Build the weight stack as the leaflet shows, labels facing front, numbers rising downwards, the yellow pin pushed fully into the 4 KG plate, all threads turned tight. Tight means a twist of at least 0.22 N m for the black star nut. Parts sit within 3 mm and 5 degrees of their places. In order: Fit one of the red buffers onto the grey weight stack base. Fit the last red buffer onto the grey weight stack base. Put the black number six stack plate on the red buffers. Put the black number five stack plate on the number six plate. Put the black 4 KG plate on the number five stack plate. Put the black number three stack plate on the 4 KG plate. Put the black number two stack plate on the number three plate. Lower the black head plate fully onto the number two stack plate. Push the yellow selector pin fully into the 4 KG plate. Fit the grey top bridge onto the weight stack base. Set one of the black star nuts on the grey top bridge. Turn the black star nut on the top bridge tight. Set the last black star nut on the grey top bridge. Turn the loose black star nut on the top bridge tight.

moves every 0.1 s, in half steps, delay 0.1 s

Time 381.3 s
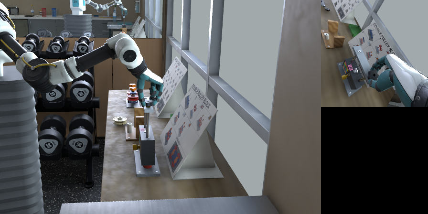C517 R492596579500600500578500562025t514526624i524564626m506567625r490540563l479539557e398571567

R496496500500582500500t503521494i498487496m500489496l500500498
R496496502500582500500t503522493m500489496r500500497l500501498
R496496502500582500500t503521494m500490497r500500497l501501498
R496496502500582500500l500501498
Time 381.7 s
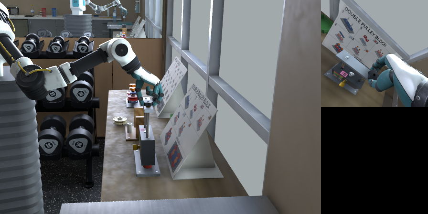C517 R492596579500600500599500514024t514526624i525564626m506566625r491540560l479540554e394577567

R496496500498582500500t505521494r500501498l500501498
R496496500498584500500t506524492i497485495m500488495
R496496500498584500500t508527491i496484495m500487495r499501498l500501499
R496496498498582502500t509529490i496482494m499485494r499501499l500501499
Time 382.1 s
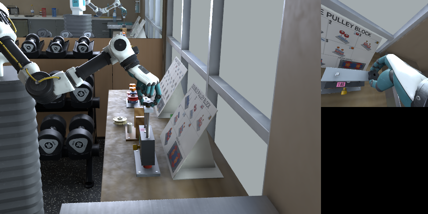C517 R492596579500600501592500461023t511527624i525564626m506566625r491541558l479541552e398584580

R494494498498582502500m499485494
R494494498498574502500t513529489r500502499
R492496498498564500500t515530489
R490494498498544500500
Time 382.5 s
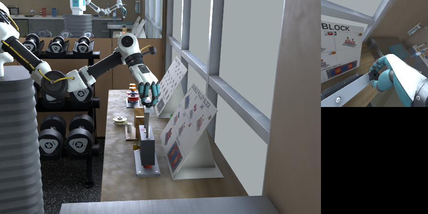C517 R492596579500600501560500420022t507528623i526563626m506566625r490542556l478542551e405585597

R490494498500524502500t518530489i495484493
R490494496500510502500t520529489i495483493m499483493
Rt521529489
Rt522530488
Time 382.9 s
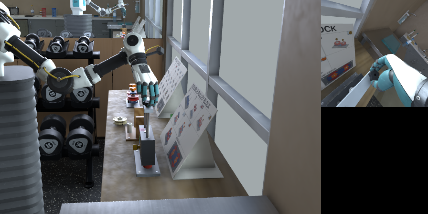C517 R493596579500600500544500410021t505528623i526562625m506567625r490543556l478542551e408583601

R490494498500508502500
R490494498500520502500t523530488i494482493
R492494498500534502500
R490494498498544500500
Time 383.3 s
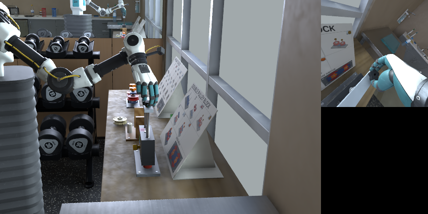C517 R492596579500600500541500409022t507528623i527563625m507567625r490543556l478542551e408582602

R490494498498544500500
R490494498500530502500
Rt523530488i494480492
hold
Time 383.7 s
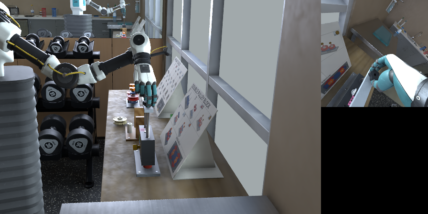C517 R493596579501600500520500402022t506528623i526563625m507568626r490543556l478542551e412578607

hold
R488494498500496500500t517522494i495485495m499487495
R490494498500484500500t506506499i498496499m500496499
R490496498500476502500t500499500i500501500m500501500
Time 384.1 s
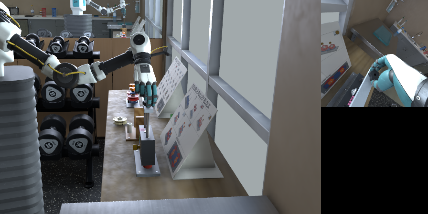C517 R493596579501600500522500403022t506528623i527563626m507567626r490543556l478542551e412579607

R490496498500476502500t499497500i500503500m500503500
R492496498500484502500t500495500i500506500m500505500
Rt504487500i498514499m499514499r500499502l500500503
Rt507489501i498516499m499511500r500498506l501498505
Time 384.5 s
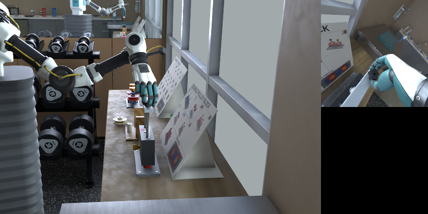C517 R492596579500600500535500406031t506524623i528568626m507572626r490543556l478542551e409581604

Rt507493501i495513499m499504500r500499504l501497504
Ri497502500m500498500r500497504l501498504
Ri498497500r500498503l500500503
Rt501501500r500499503l500500503
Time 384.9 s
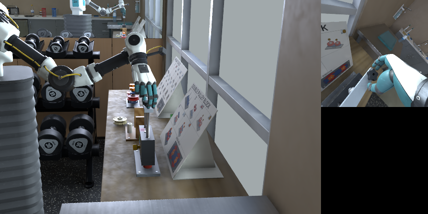C517 R491596579500600500535500406051t514515624i523581625m506579625r490540562l479539557e409581603

R500496504r500500502
Rr500500502
Rt501500500r500500502l500500501
Rr500501501
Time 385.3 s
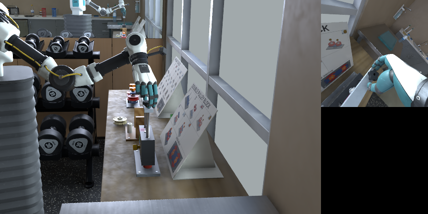C517 R492596579500600500535500406048t515515624i523579625m506579625r490539565l479539559e410581604

Rr500501501
hold
R496488502
R496470502
R498452504500498496500t500494500i500505500m500506500
R500442510496496492500
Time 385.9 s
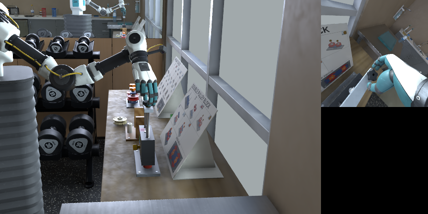C517 R492593579500600500536500407049t515515624i523579625m506579625r490540566l478539560e410580604

R500444522492492484500
R501452538488486476500
R501466550489480470500
R501476556489480468500
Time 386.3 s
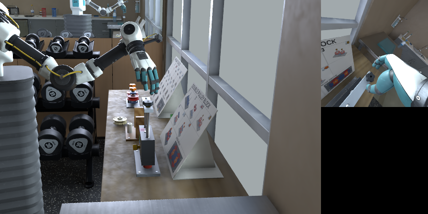C517 R493584584512599495541491409059t515510624i523584625m506584625r490540566l478539560e410581606

R497482558489480468500
R495486562491478468500
R495488562493478468500
R495492562493478466500
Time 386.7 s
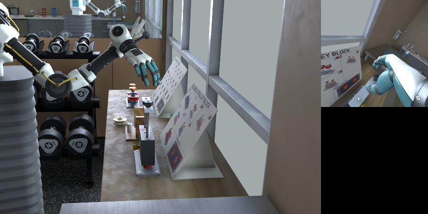C517 R494581595534594492550475417059t515510624i523584625m506584625r490540566l478539560e403590610

R493494562493478466500
R493496560493476466500
R493492554495476468500
R493492550495476468500
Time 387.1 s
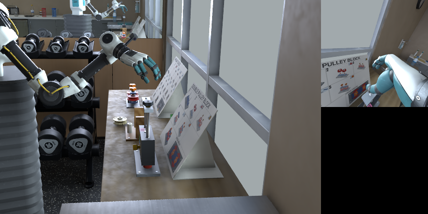C517 R494579606555584494554459427060t515510624i523584625m506584625r490540566l478539560e394599614

R493488542493478470500
R493488534492482476500
R494488524496488482500
hold
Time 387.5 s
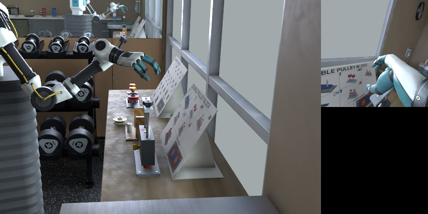C517 R494577614569572498555446436060t515510624i523584625m506584625r490540566l478539560e386605614

hold
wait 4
R496496500
hold
hold
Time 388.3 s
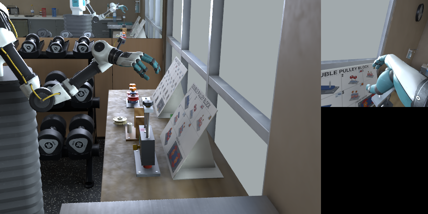C517 R494577615571571500555445437060t515510624i523584625m506584625r490540566l478539560e384605614

hold
B501502504
B503507516
B505515534
R498496508498500500500 B507522551
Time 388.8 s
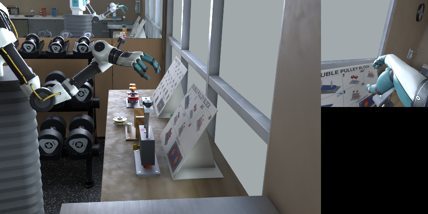C517 R494577618571571501556445438060t515510624i523584625m506584625r490540566l478539560e385605616

B509527560
B509528563
B508525557
B507520545
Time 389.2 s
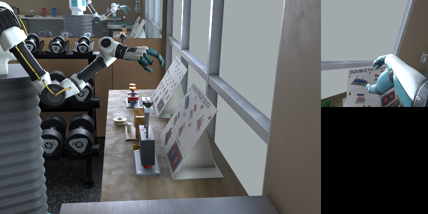C517 R497577657570571511565444448060t515510624i523584625m506584625r490540566l478539560e389606638

B504511526
B502506514
B504507519
B510514535
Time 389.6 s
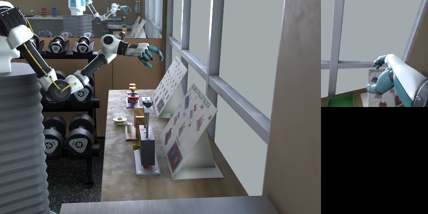C517 R496577679569571518569444454060t515510624i523584625m506584625r490540566l478539560e391606648

B514521552
B516525561
B516526563
B514523555
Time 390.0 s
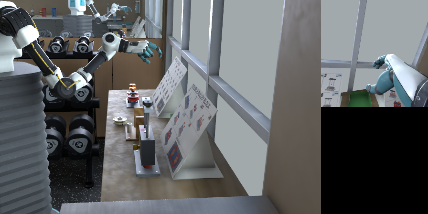C517 R494577709565571527575445463060t515510624i523584625m506584625r490540566l478539560e392606668

B510516540
B505508521
hold
hold
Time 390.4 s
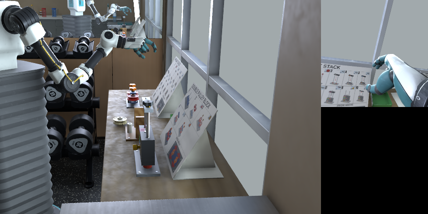C517 R487577740562571534578444473060t515510624i523584625m506584625r490540566l478539560e393606683

hold
hold
hold
hold
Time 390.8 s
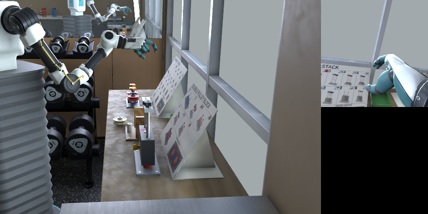C517 R488577738562571534579445472060t515510624i523584625m506584625r490540566l478539560e392606684

hold
hold
hold
hold
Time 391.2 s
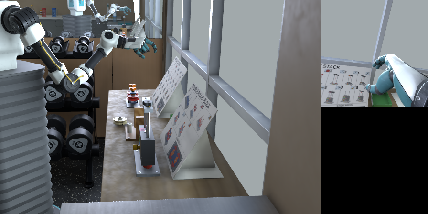C517 R487577738562571534579445472060t515510624i523584625m506584625r490540566l478539560e392606684

R500520514494498506500
R503546528488494514500
R507578544480490524500
R505594550477486528500
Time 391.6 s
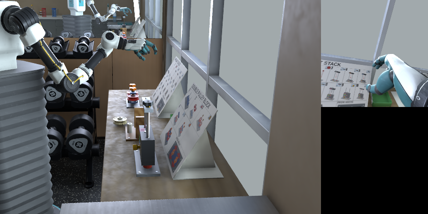C517 R488581740559574533581447475060t515510624i523584625m506584625r490540566l478539560e392605686

R497604554475484532500
R489606554475482532500
R481604554475482532500
R477604550477480530500
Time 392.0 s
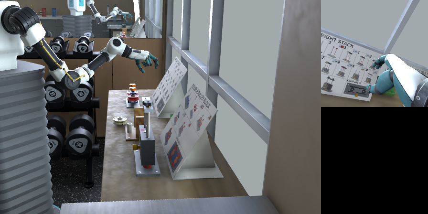C517 R488602750539589524592461491060t515510624i523584625m506584625r490540566l478539560e391603693

R471602545477480530500
R469600541477480530500
R465598537475480530500
R465596531477480528500
